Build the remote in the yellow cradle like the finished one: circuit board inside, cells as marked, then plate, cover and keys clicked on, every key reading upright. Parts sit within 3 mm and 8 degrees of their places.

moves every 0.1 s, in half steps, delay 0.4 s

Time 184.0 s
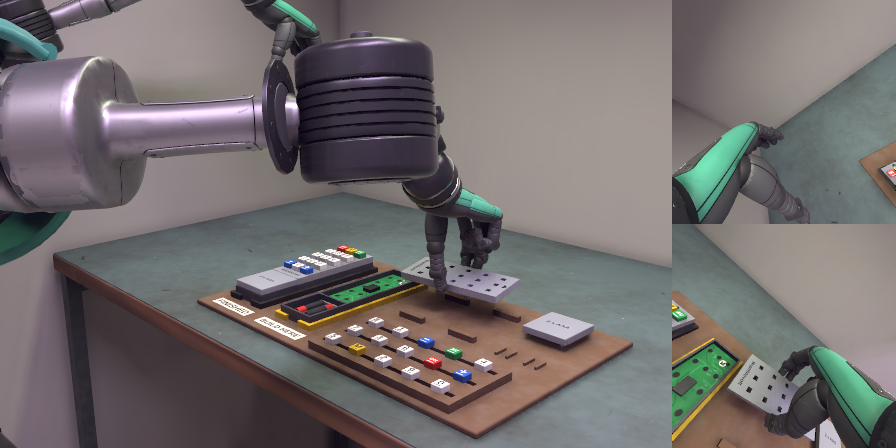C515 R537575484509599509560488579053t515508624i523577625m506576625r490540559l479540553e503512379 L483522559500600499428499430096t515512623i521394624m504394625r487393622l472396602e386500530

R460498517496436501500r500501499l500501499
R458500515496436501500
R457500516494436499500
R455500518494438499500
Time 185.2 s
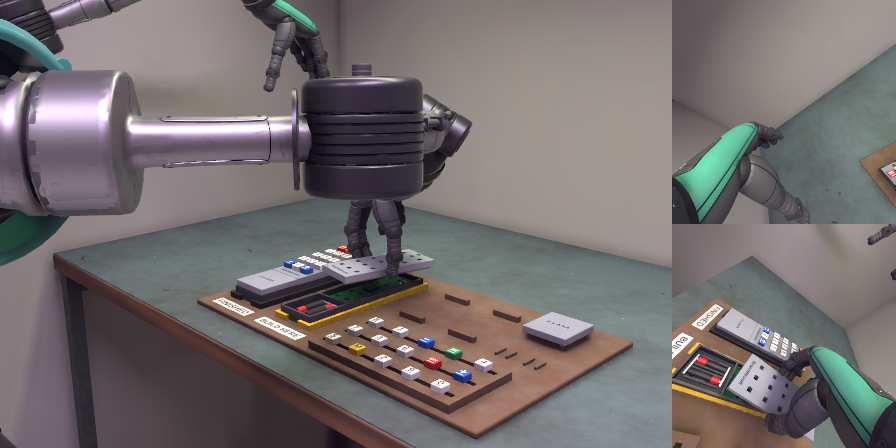C515 R511577496501600501440499580053t515508624i523577625m506577625r490542556l478541551e503521400 L483522559500600499428499430096t515512623i521394624m504394625r487393622l472396602e386501530

hold
R500500500
R499502498502498499500
R498504497504498499500
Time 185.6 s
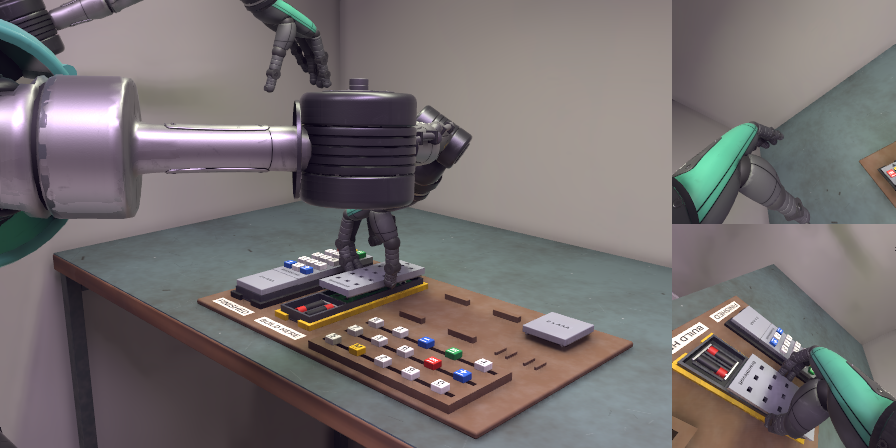C515 R510580496501600500433500574053t515508624i523577625m506577625r490542556l478541551e502522402 L483522559500600499428499430096t515512623i521394624m504394625r487393622l472396602e386501530

R498506497
R499508498500500500500
R500508500
hold
R500498500
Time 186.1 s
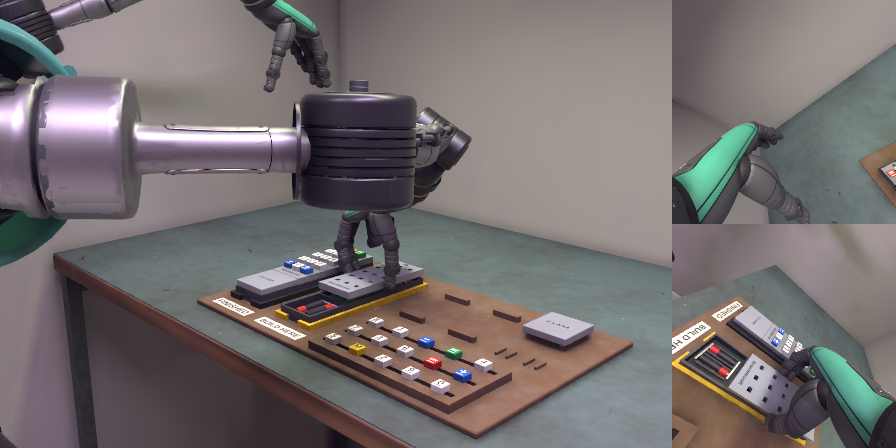C515 R510581496501600502432499573053t515508624i523577625m506577625r490542556l478541551e502523401 L483522559500600499428499430096t515512623i521394624m504394625r487393622l472396602e386501530

hold
hold
hold
hold
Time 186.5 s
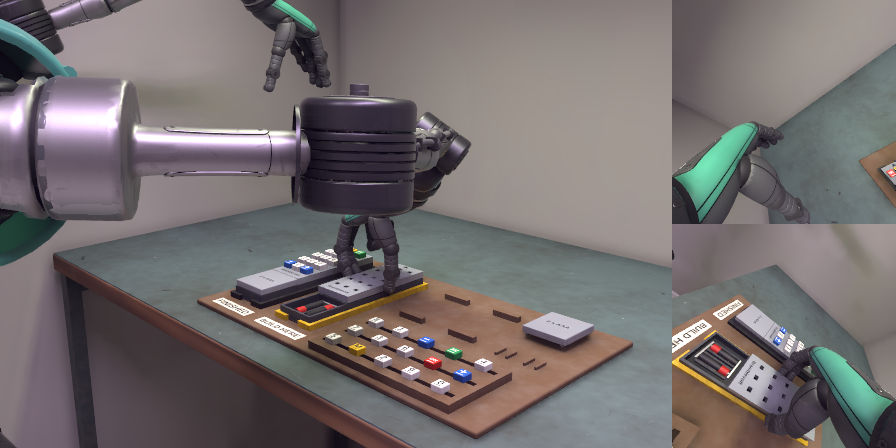C515 R510582496501600502432499573053t515508624i523577625m506577625r490542556l478541551e502523401 L483522559500600499428499430096t515512623i521394624m504394625r487393622l472396602e386501530

hold
hold
hold
Rt500509500i500496500m500496499r500501500
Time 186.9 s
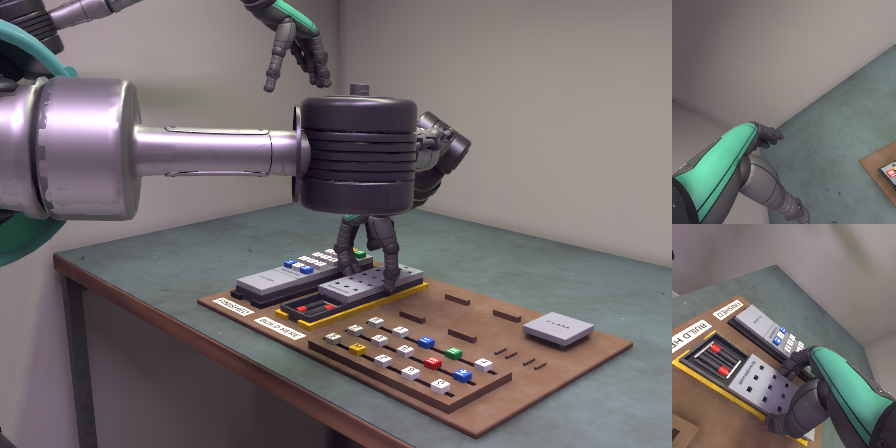C515 R510582496501600502432500573053t515508624i523577625m506577625r490542556l478541551e502523401 L483522559500600499428499430096t515512623i521394624m504394625r487393622l472396602e386501530

R499498498t500503500i500499500m500499500r500501500
R499496498t500499500i500501500m500501500r500499500
R500494500t500499500i500501500m500501500r500499500
R500490500t500498500i500502500m500502500
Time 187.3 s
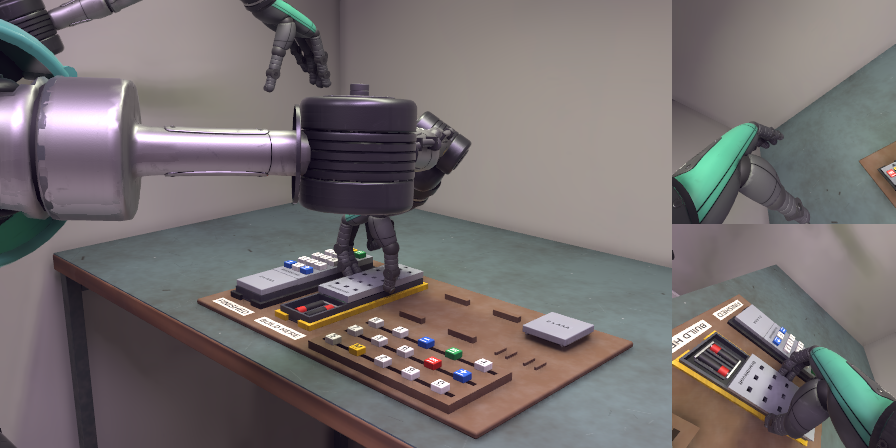C515 R510582496501600502432499573053t515508624i523577625m506577625r490542556l478541551e502523401 L483522559500600499428499430096t515512623i521394624m504394625r487393622l472396602e386501530

R500486500t500498500i500503500m500503500
R506486501498502501500t500494500i500508500m500508500r500500502l500499501
R510490503496502501500t500497500i500508500m500509500r500500504l500499503
R507494502t499500500r500499503l501497504
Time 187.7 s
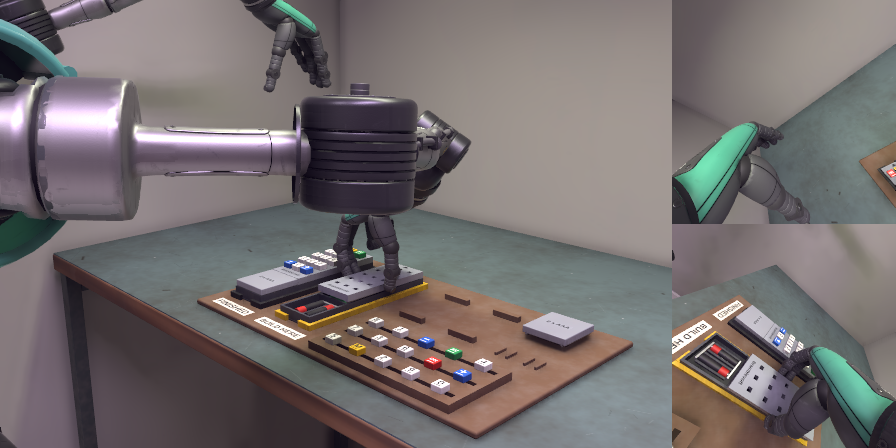C515 R510581496501600502432499573057t515506624i524578625m506578626r490542556l478541551e502523401 L483522559500600499428499430096t515512623i521394624m504394625r487393622l472396602e386501530

Rt500503500r500499506l501499506
Rt500503500i500501500r500500504l500500504
Rr500500504l500500503
Rt500503500i500497500m500497500r500499504l500500503
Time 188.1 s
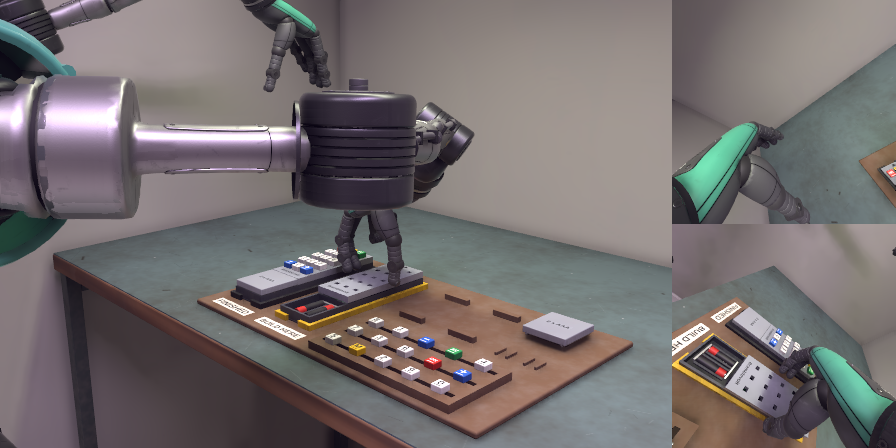C515 R511579496501600500433500574069t515502624i524586625m506586626r490542559l478540553e502522402 L483522559500600499428499430096t515512623i521394624m504394625r487393622l472396602e386501530

Rt500508500i500491500m500491500r500499503
Rt500512500i500488500m500488500
Rt500512500i500488500m500488500
Rt500511500i500488500m500487500
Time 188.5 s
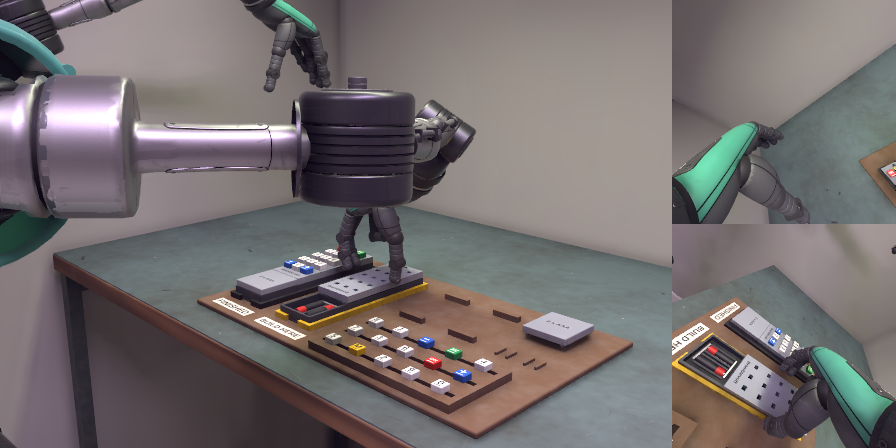C515 R511579496501600500433501574068t515505624i524587625m506588625r490541564l478539558e502522402 L483522559500600499428499430096t515512623i521394624m504394625r487393622l472396602e386501530

Rt500510500i500488500m500487500
Rt500509500i500495500m500494500
Rt500509500i500495500m500495500
Rt501513497i499491498m500492497r500500499l500500499
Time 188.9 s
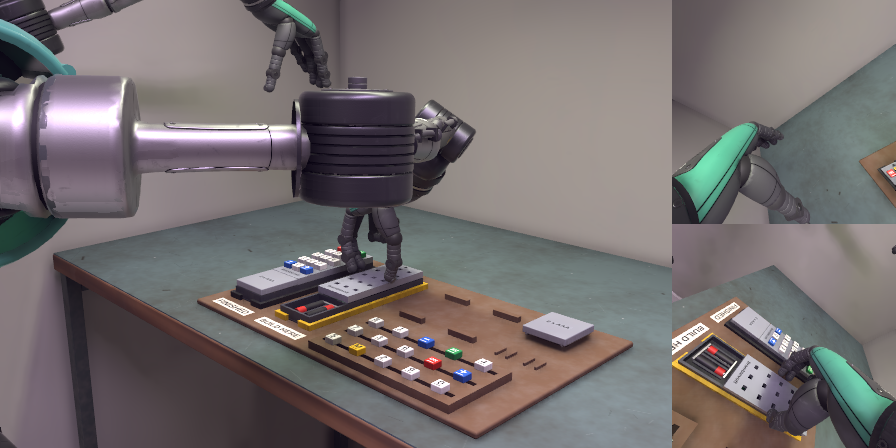C515 R511579496501600500433501574043t515517624i524574625m506575626r490540566l478539560e502522402 L483522559500600499428499430096t515512623i521394624m504394625r487393622l472396602e386501530

Rt499500500i500497500m500497500r499500500l501500500
Rt500505499i500497499m500497499
Rt502521492i499490497m499490496r500500498l500500498
R500500500t500500501i500502501m500502501r501500500l500499500
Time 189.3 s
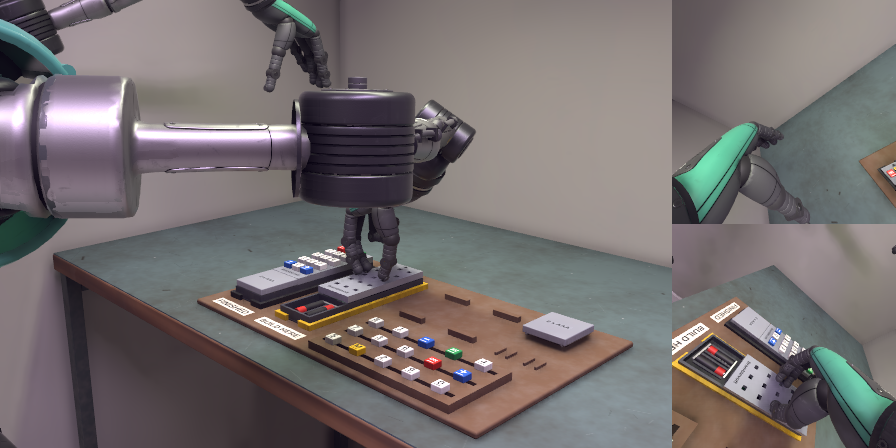C515 R511579496501600500433501574022t515528624i524565626m506565626r490540566l478539560e502522402 L483522559500600499428499430096t515512623i521394624m504394625r487393622l472396602e386501530

R500508500i500504501l500500501
R500518500499500498500r500500501l500500501
R502524499t499494501
R500532497t499493501i501504501
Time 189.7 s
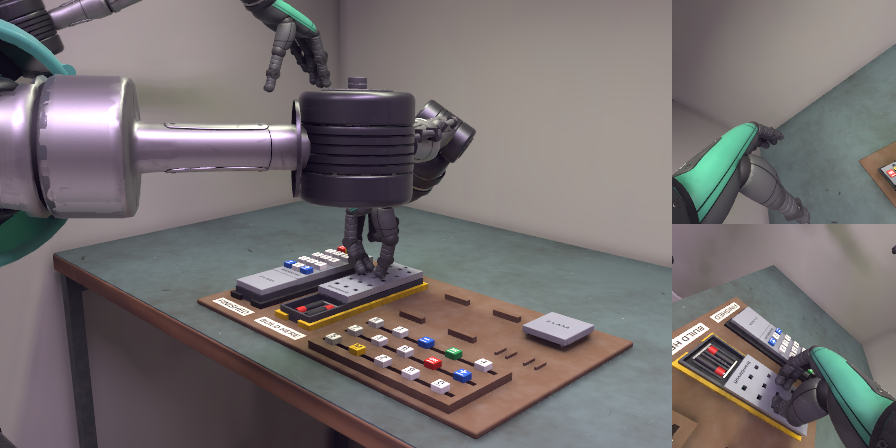C515 R511579496501600500433501574000t516542621i523556623m506556623r490540565l479539559e502522402 L483522559500600499428499430096t515512623i521394624m504394625r487393622l472396602e386501530

R503534498t499492501m500503500
R503534498t499492502i501505502m500504501
Rt499491502i501506502m500505501
Ri501507502
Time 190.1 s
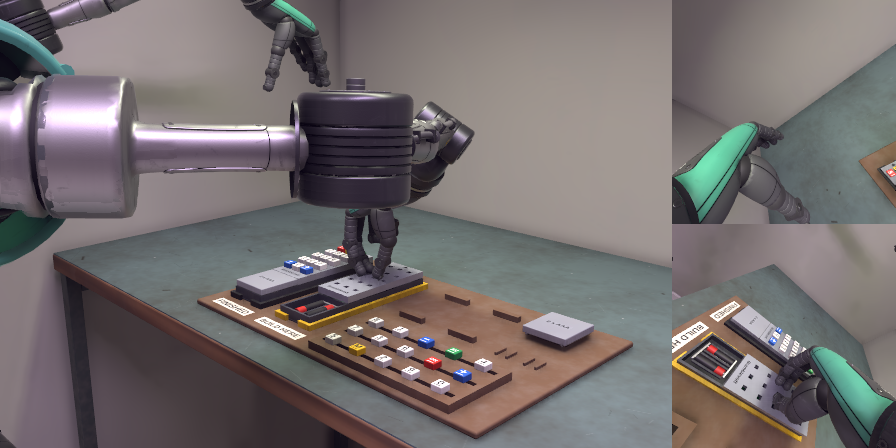C515 R511580496501600500433501574010t516535623i523560624m506561625r490540566l478539559e502523403 L483522559500600499428499430096t515512623i521394624m504394625r487393622l472396602e386500530

Rt498490503m500504502
Rt498489503i501508503
R503538495i501509503m501503502
R503542495t498488503i502510503
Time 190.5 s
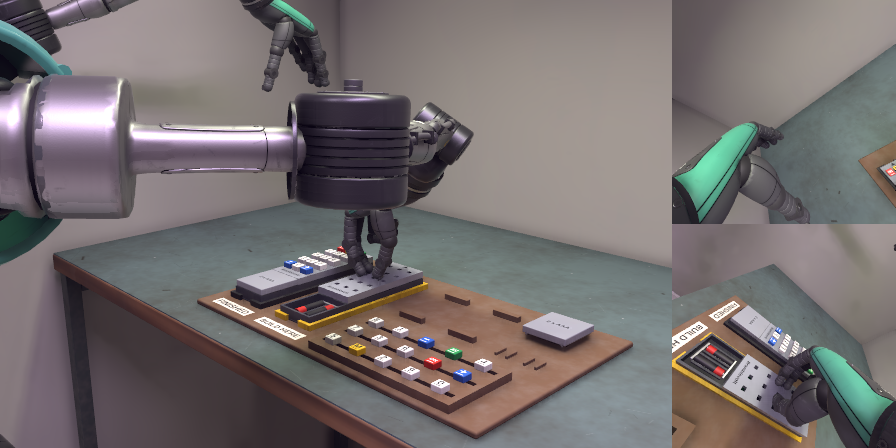C515 R511580496501600500433501574012t516534623i523560624m506563624r490540566l478539559e502523403 L483522559500600499428499430096t515512623i521394624m504394625r487393622l472396602e386501530

Rt498487503i502511502
Rt498486503i502512503m500504502
Rt498485503i502512503
Rt497484503i502512503
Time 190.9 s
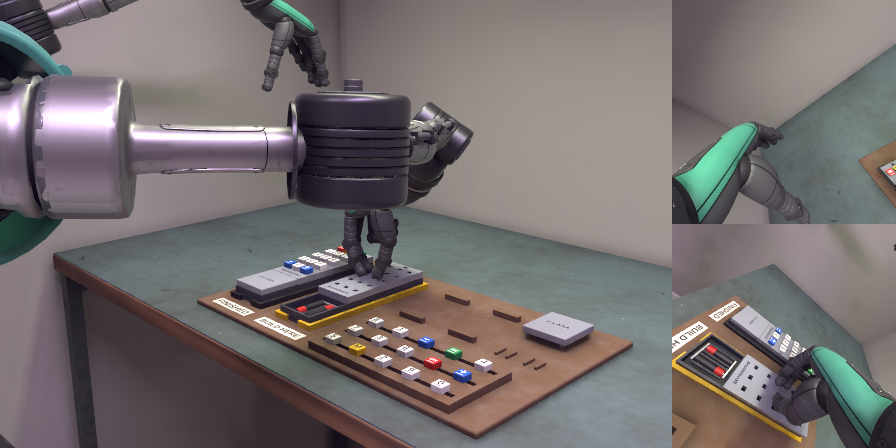C515 R511580496502600501433501574012t516534623i523559625m506563625r490540566l478539559e502523403 L483522559500600499428499430096t515512623i521394624m504394625r487393622l472396602e386501530

R503532495t497479502i502517502m500508502
R503508495t497472501i501525501m500515501
R506488495498504501500t498463500i501533500m500523501
R514482492500516500500t500463496i500535496m500527499e505482478
R523480484500530500500t501488499i499519497m500522498
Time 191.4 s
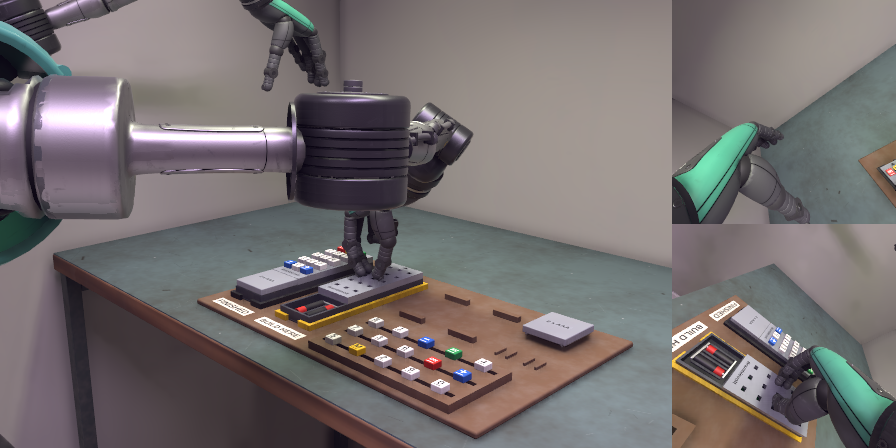C515 R511580496502600500433501574013t515534624i523561625m506563625r490540566l478539559e502523403 L483522559500600499428500430096t515512623i521394624m504394625r487393622l472396602e386501530

R535486473500546500500t501504500i499500500m500506499
R542494469500556500500t502512501i500490502m500497500
R545500470500562500500t501509501i500489502m500493501
R542500472500562500500e501480443
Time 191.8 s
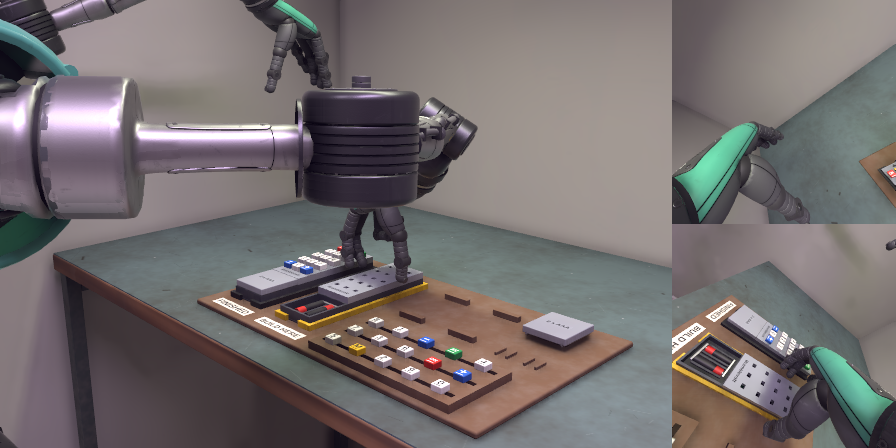C515 R514577494501600499441502581087t514493623i524599623m506592625r490540566l478539559e503520399 L484522559500600499428499430096t515512623i521394624m504394625r487393622l472396602e386501530

R537500473500562500500m500498500e499474450
R534498476502562499500e498474458
R534500476500562500500e497478467
R534500476500562500500
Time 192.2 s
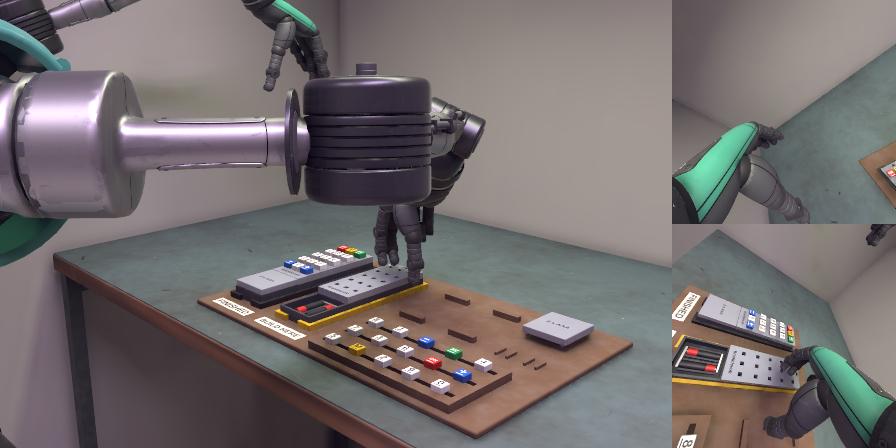C515 R522577488501600499480501598068t515505624i524588625m506589625r490540566l478539559e504517387 L484522559500600499428499430096t515512623i521394624m504394625r487393622l472396602e386500530

R534500478500564500500
R531500478500564500500
R531500478500562500500
R531500478500562500500
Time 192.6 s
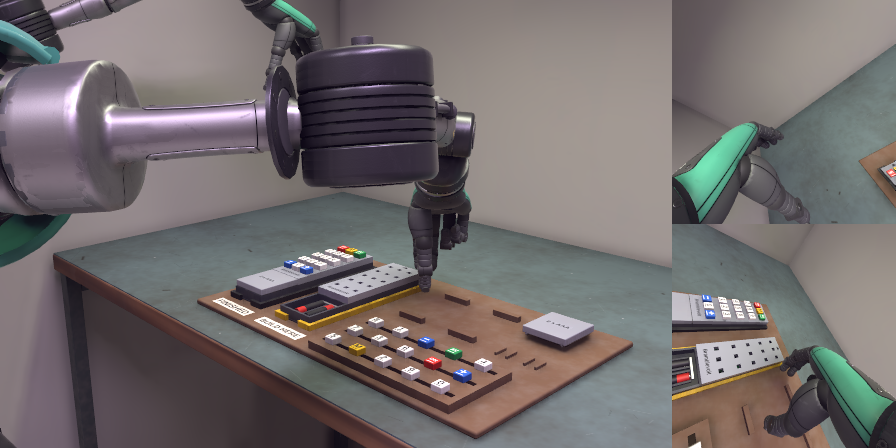C515 R530576483501600499524501597067t515506625i524588625m506588625r490540566l478539559e503513380 L483522559500600499428499430096t515512623i521394624m504394625r487393622l472396602e386501530

R532500480500564500500e500492510
R532500480500564500500e500490513
R532500480500562500500e501490520
R531500478500562500500e501494524
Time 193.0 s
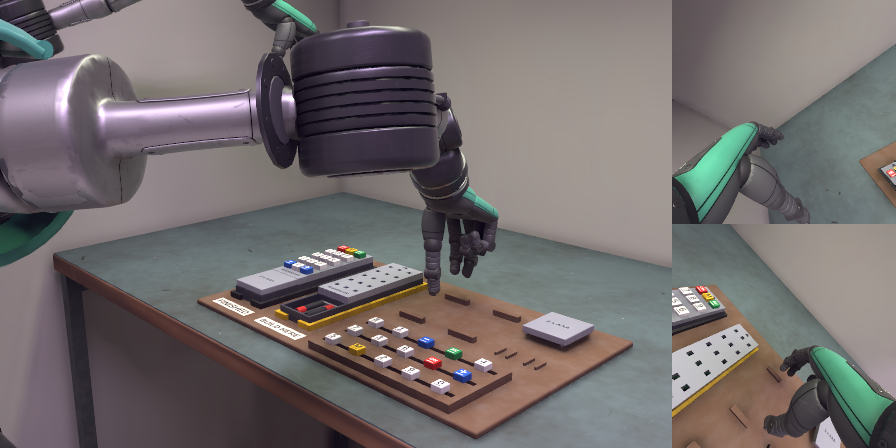C515 R536576478500600499564500577067t515506625i524588625m506588625r490540566l478539559e503511378 L483522559500600499428499430096t515512623i521394624m504394625r487393622l472396602e386501530

R531500478500562500500e501496527
R531502478500564500500e502498534
R534500478500564500500e500498536
R533500477499562498500e500500538
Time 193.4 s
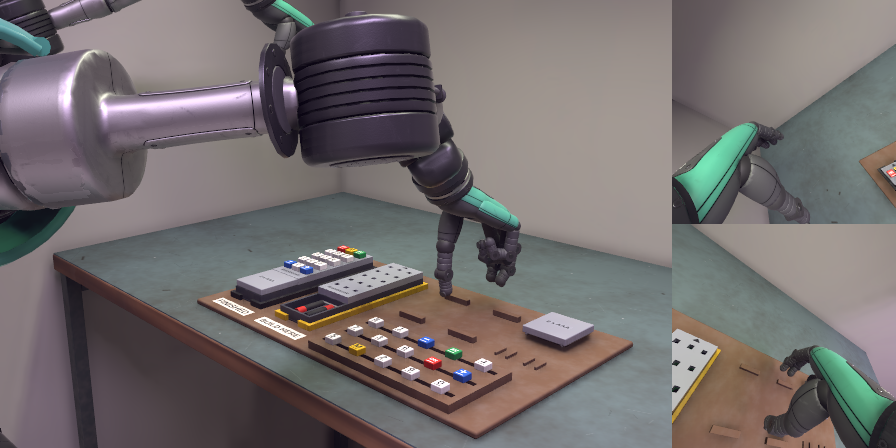C515 R543576473500600500591500542067t515506625i524588625m506588625r490540566l478539559e503509381 L483522559500600499428499430096t515512623i521394624m504394625r487393622l472396602e386500530

R534498476499562498500e499500544
R534502476500562500500e499504547
R539500475500562500500
R540502473500562500500
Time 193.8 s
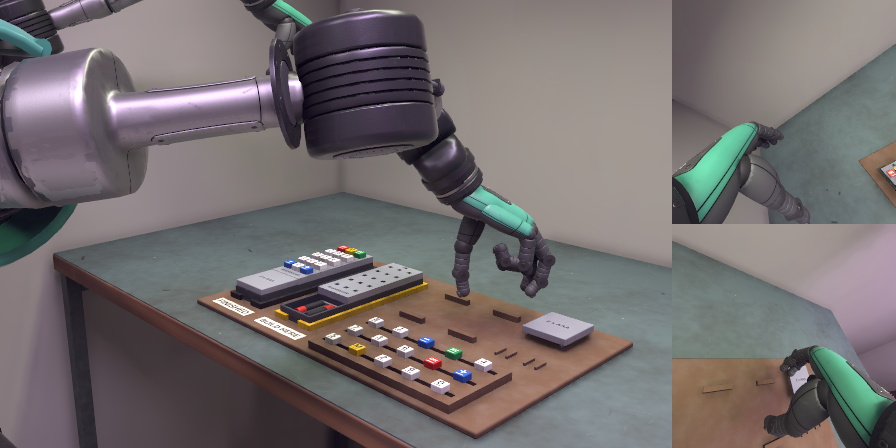C515 R550576469500600500600500498067t515506625i524588625m506588625r490540566l478539559e503509388 L483522559500600499428499430096t515512623i521394624m504394625r487393622l472396602e386500530

R543504471498562501500
R540508471498558501500
R529516479499546498500
R517520486499532498500
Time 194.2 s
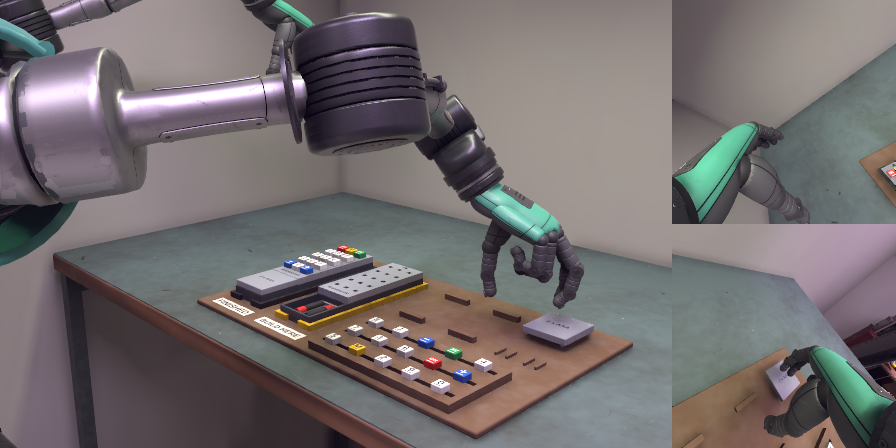C515 R558576463500600501589500454067t515506625i524588625m506588625r490540566l478539559e503510397 L483522559500600499428499430096t515512623i521394624m504394625r487393622l472396602e386500530

R508514494499518498500
R503504498500506500500
hold
R499500498
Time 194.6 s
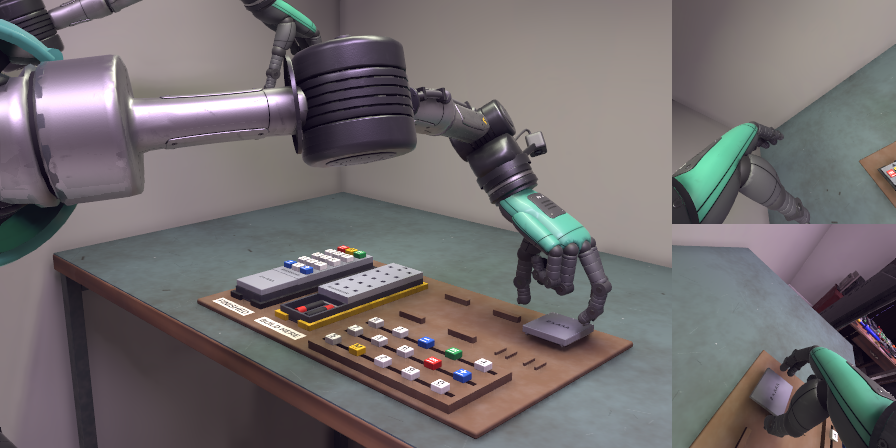C515 R564579459500600500569500427067t515506625i524588625m506588625r490540566l478539559e501515406 L483522559500600499428499430096t515512623i521394624m504394625r487393622l472396602e386500530

hold
hold
hold
hold
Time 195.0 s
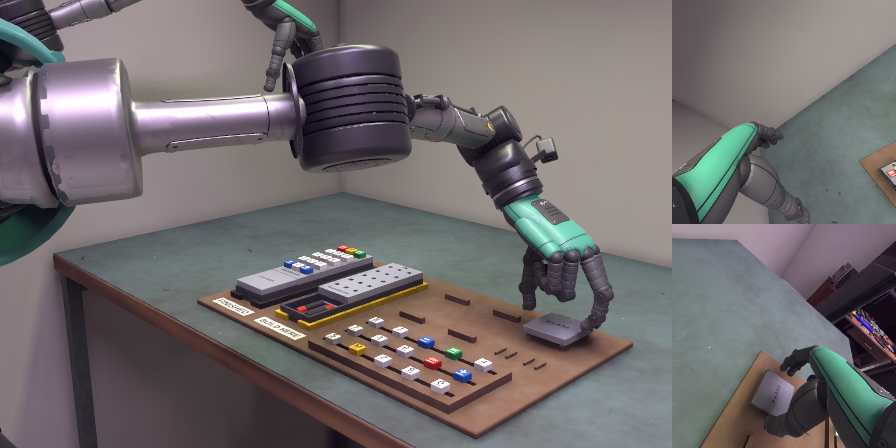C515 R564580458500600500566500425067t515506625i524588625m506588625r490540566l478539559e501515407 L483522559500600499428499430096t515512623i521394624m504394625r487393622l472396602e386500530

R501498502
hold
R500498500
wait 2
R502508499500502500500
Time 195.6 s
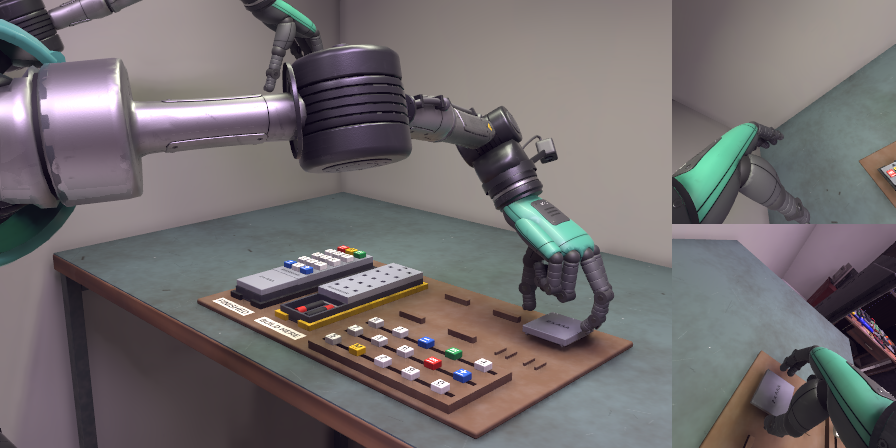C515 R565580459500600500567500425067t515506625i524588625m506588625r490540566l478539559e501515407 L483522559500600499428499430096t515512623i521394624m504394625r487393622l472396602e386500530

R500518497500504500500
R500520497
R502516499
R500510500
R497508500
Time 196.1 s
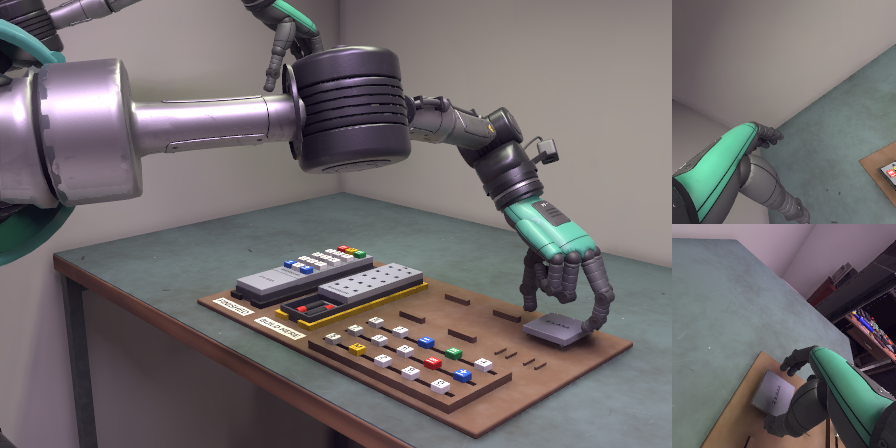C515 R565582458500600500566500425067t515506625i524588625m506588625r490540566l478539559e501516408 L483522559500600499428499430096t515512623i521394624m504394625r487393622l472396602e386500530

hold
hold
hold
Rt500503500i500495500m500495500
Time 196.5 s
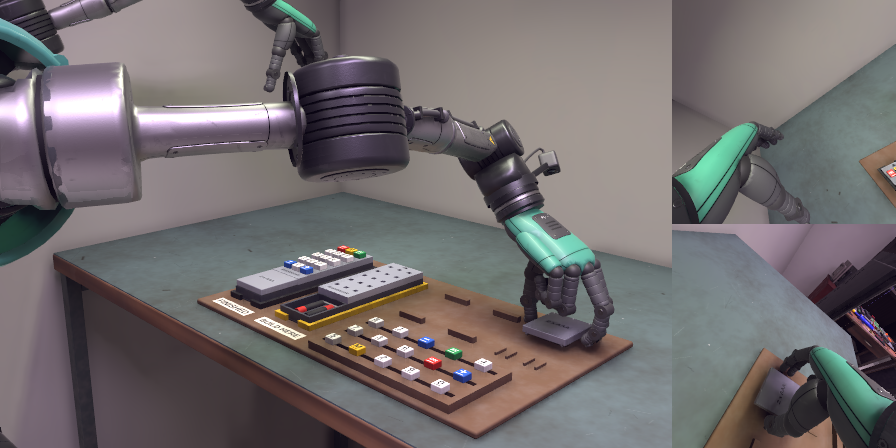C515 R565584458500600500565500424067t515506625i524588625m506588625r490540566l478539559e501518408 L483522559500600499428499430096t515512623i521394624m504394625r487393622l472396602e386500530

hold
Rt500503500i500495500m500495500
Rt500503500i500495500m500495500
Rt500503500i500495500m500495500
Rt500504500i500495500m500495500
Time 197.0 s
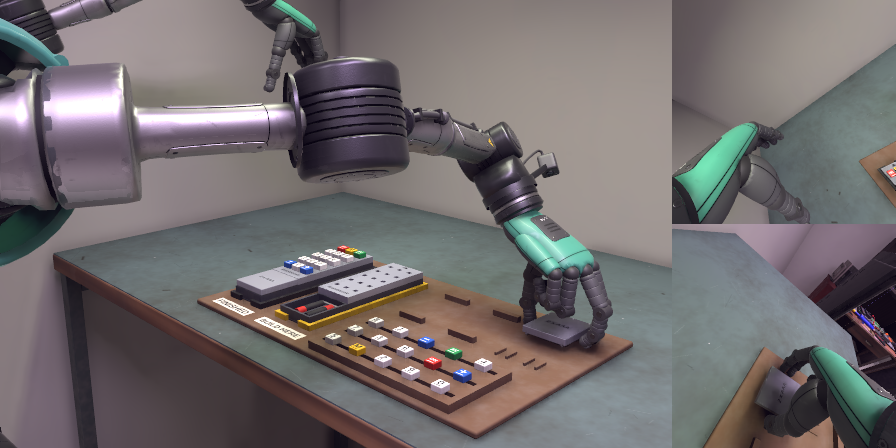C515 R565584458500600500565500424062t515508625i524584625m506584625r490540566l478539559e501518408 L483522559500600499428499430096t515512623i521394624m504394625r487393622l472396602e386500530

Rt500500499i500499500m500499500
Rt500505500i500499500m500498500
Rt500510500i500497500m500497499r500500497l501500497
Rt501512500i500495500m500495499
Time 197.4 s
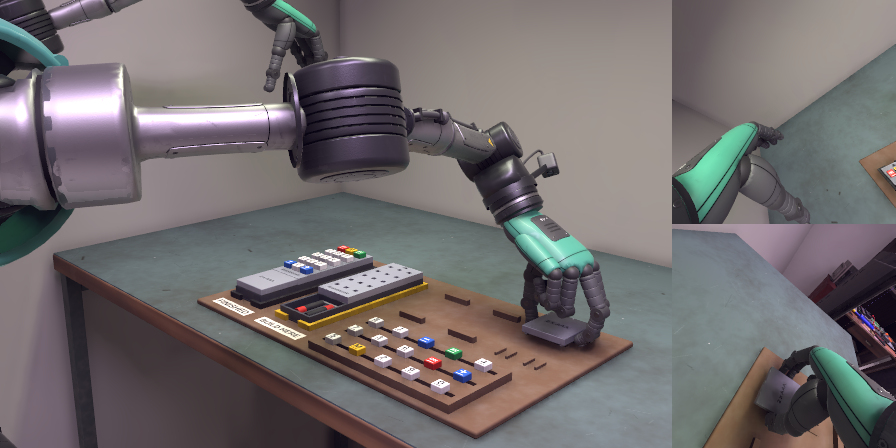C515 R565584458500600500565500424056t515509625i524580625m506580625r490540566l478539559e501518408 L483522559500600499428499430096t515512623i521394624m504394625r487393622l472396602e386500530

R500488500r500500497e499488498
R500468500t501512499i499493499m500493499r500500497l501501497e500478497
R494452502r500500497
R482450504i499493499
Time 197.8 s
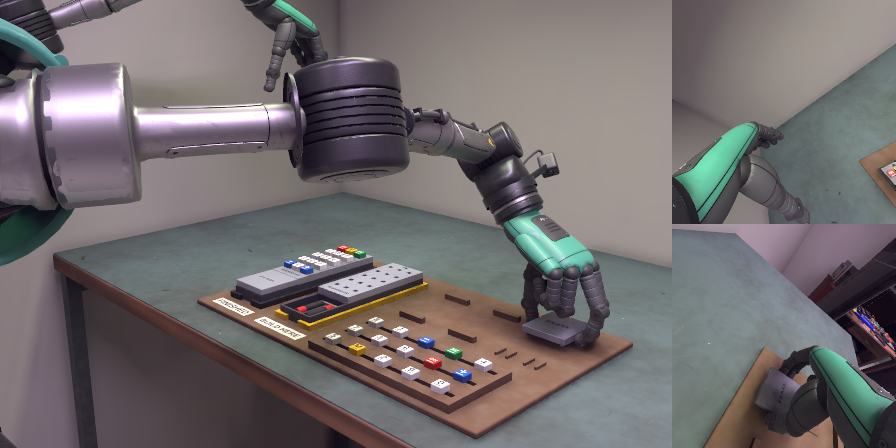C515 R565584458500600500565500424054t515511625i524580626m506580625r490540564l479539557e501518408 L483522559500600499428499430096t515512623i521394624m504394625r487393622l472396602e386500530

R457460511r500500497l500500498
R424478520
R399492524
R390498526500498500500r500501498l500501498e501484492
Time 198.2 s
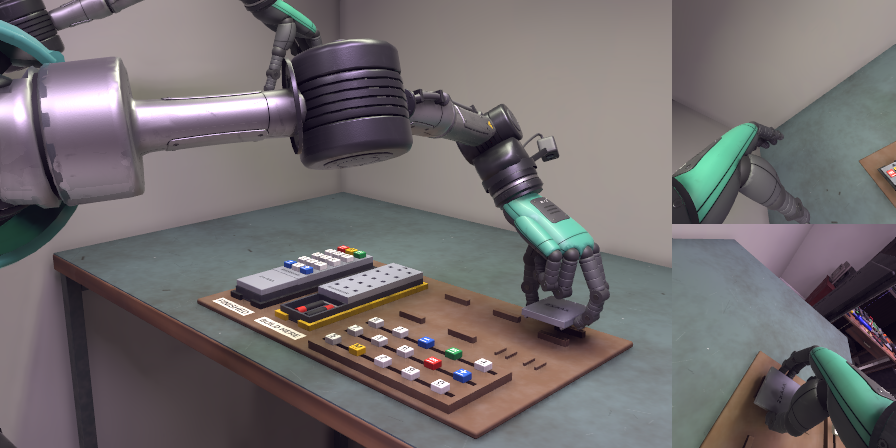C515 R563577459500600500565500424054t515511625i523579625m506579625r490540560l479540554e501513407 L483522559500600499428499430096t515512623i521394624m504394625r487393622l472396602e386501530

R389498527
R389500527
R389500527498500501500r499501499l500501499
R390500528e490484529
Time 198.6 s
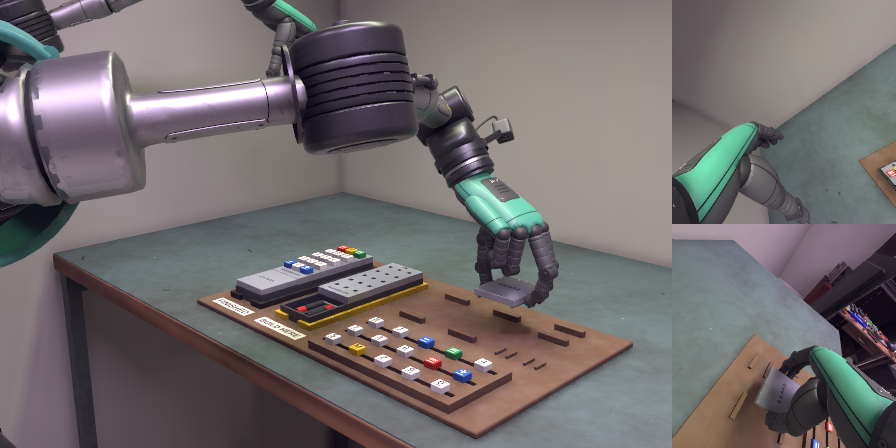C515 R545574463501600500566500425054t515510625i523579625m506579625r490540558l479540553e501510403 L483522559500600499428499430096t515512623i521394624m504394625r487393622l472396602e386501530

R388500530e484472538
R388500530r500502499e479466545
R389502527500498503500e474462548
R391504527e469466555
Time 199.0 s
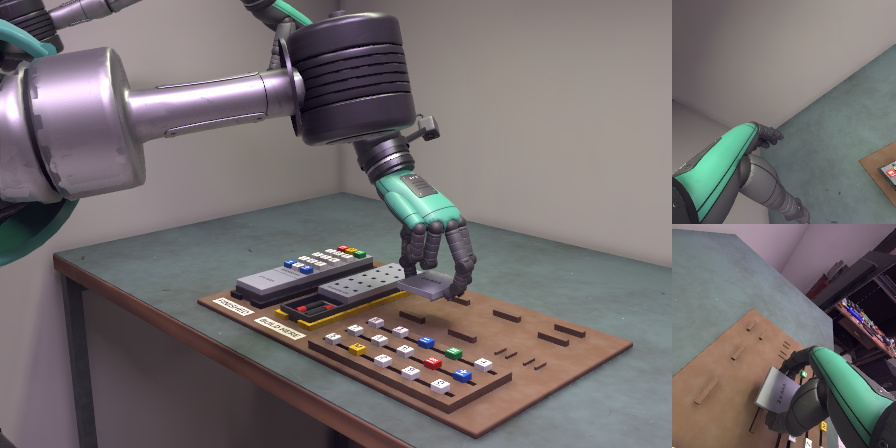C515 R523574469501600500566499425054t515511625i523579625m506579625r490541556l478542551e500508406 L484522559500600499428499430096t515512623i521394624m504394625r487393622l472396602e386500530

R408514522
R440530514500500500500
R472534507
R491520502
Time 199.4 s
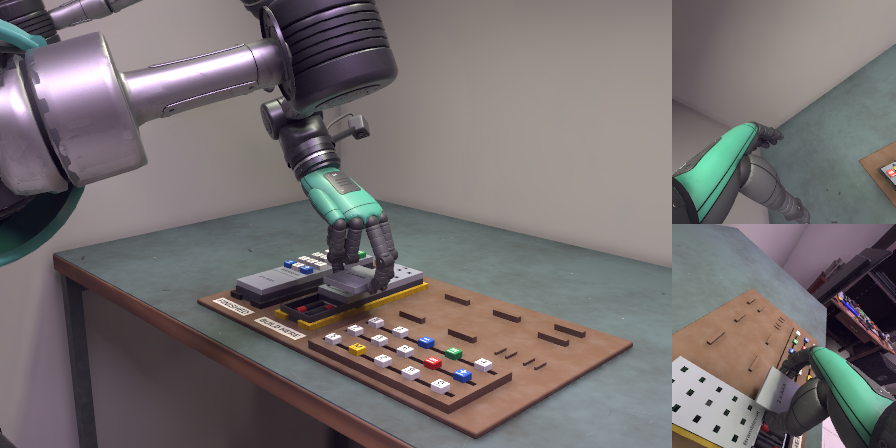C515 R500574475501600500567499426054t515511625i523579625m506579625r490543556l478542551e496501416 L483522559500600499428499430096t515512623i521394624m504394625r487393622l472396602e386501530

hold
hold
hold
hold
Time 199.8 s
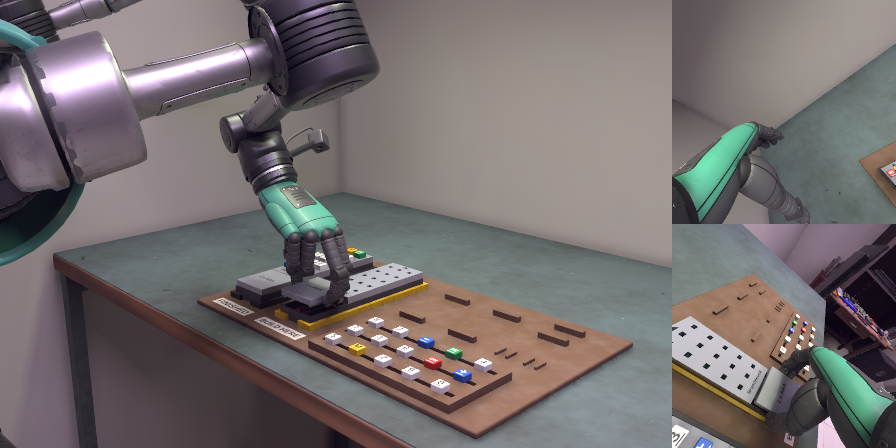C515 R492580478501600500567499426054t515511625i523579625m506579625r490543556l478542551e494503421 L484522559500600499428499430096t515512623i521394624m504394625r487393622l472396602e386501530

R500502500501500502500
R500504500
R500506500
R500506500
R501504502
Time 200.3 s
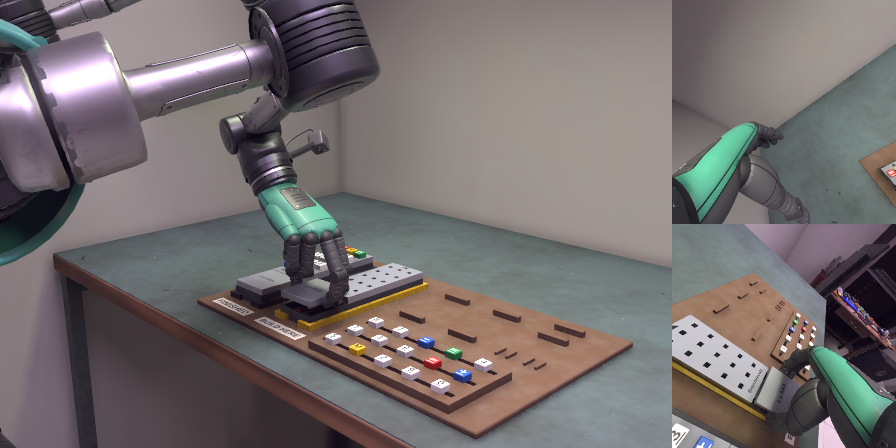C515 R492580477501600500567499426054t515511625i523579625m506579625r490543556l478542551e494503420 L483522559500600499428499430096t515512623i521394624m504394625r487393622l472396602e386501530

R501504502
R501504502
R500506500
R500506500
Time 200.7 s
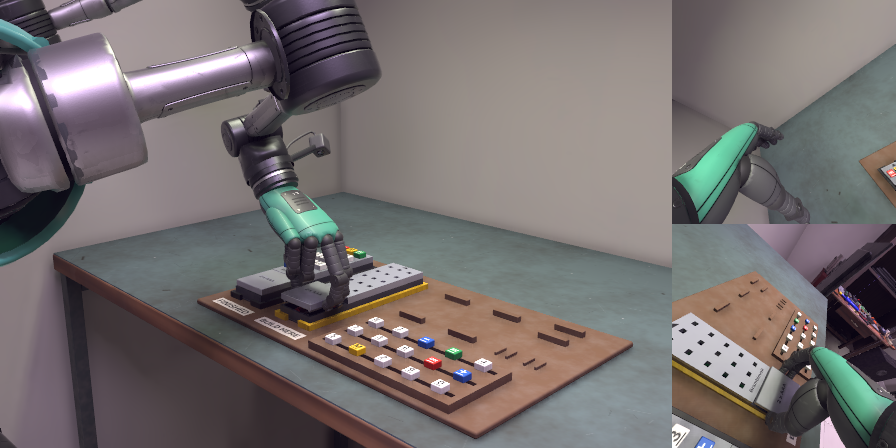C515 R492581478500600500567500426054t515511625i523579625m506579625r490543556l478542551e494504421 L483522559500600499428499430096t515512623i521394624m504394625r487393622l472396602e386501530

R500506500
hold
R500498500
hold
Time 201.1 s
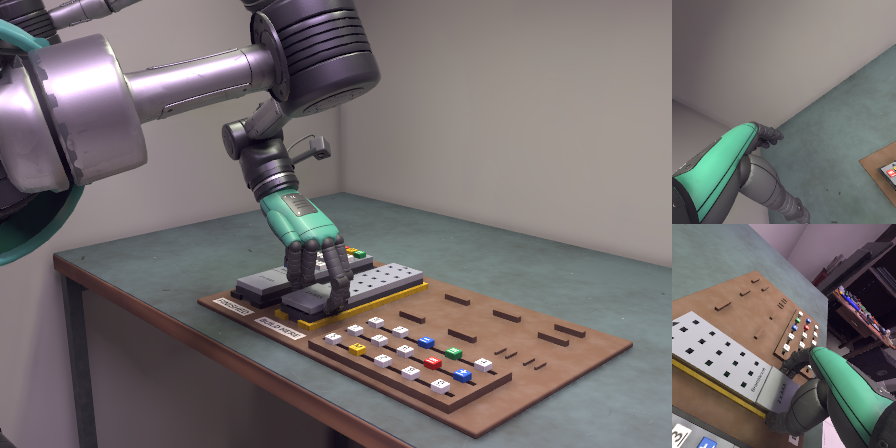C515 R492582478500600501567500426053t515511625i523579625m506579625r490543556l478542551e494504421 L483522559500600499428499430096t515512623i521394624m504394625r487393622l472396602e386501530

R500500500
hold
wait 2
R502498499t500510499i500495500m500495499
Rt500504500i500498500m500498500
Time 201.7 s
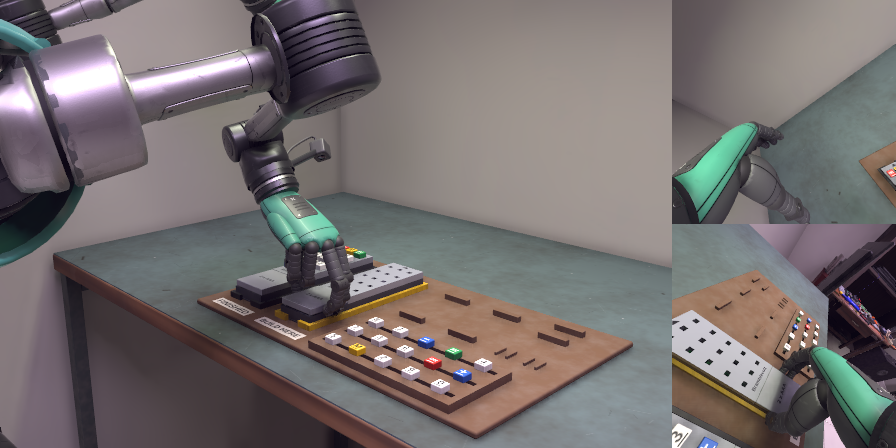C515 R492582478500600501567500426053t515511625i523579625m506579625r490543556l478542551e494504421 L483522559500600499428499430096t515512623i521394624m504394625r487393622l472396602e386501530

R500496500t500499500i500501500m500501500
R500494500t500499500
R500490500t500499500i500502500m500502500
R500486500t500498500i500503500m500503500
R494484499t500495500i500506500m500506500r500500501l500500501
R492484499t500496500i500506500m500507500r500498504l500498504
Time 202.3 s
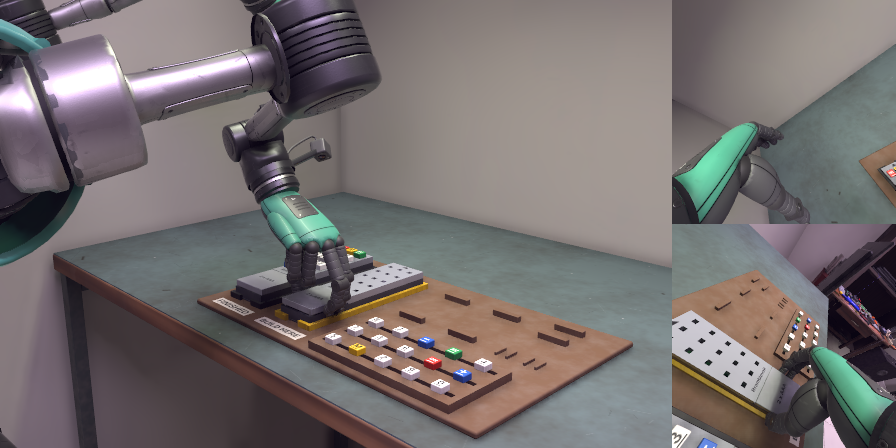C515 R492582478500600500567500426056t515509625i524580626m506580626r490543556l478542551e494504421 L483522559500600499428499430096t515512623i521394624m504394625r487393622l472396602e386501530

R494490499t500499500m500505500r500499504l500499503
Rr500498507l501498505
Ri500501500l500500503
Rr500500504l500500503
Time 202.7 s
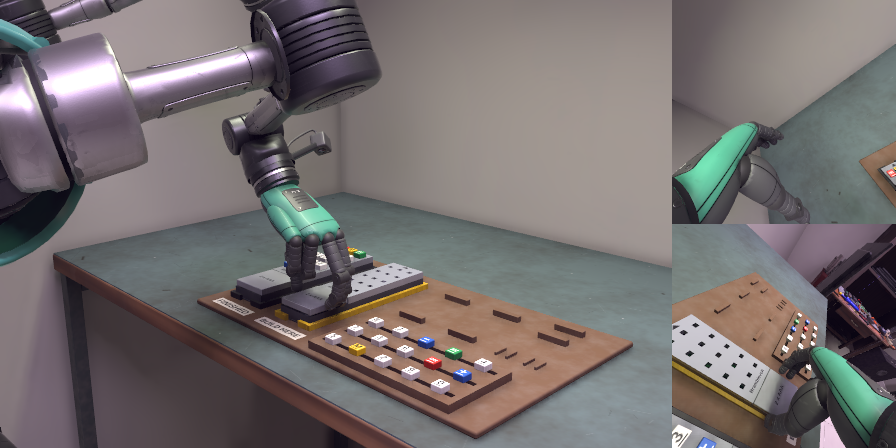C515 R492579478500600501567500426064t515506625i524584626m506584626r490543556l478542551e494503420 L483522559500600499428499430096t515512623i521394624m504394625r487393622l472396602e386501530

Rr500500502l500500502
Rr500500502
R500502500
R502508499l501500501
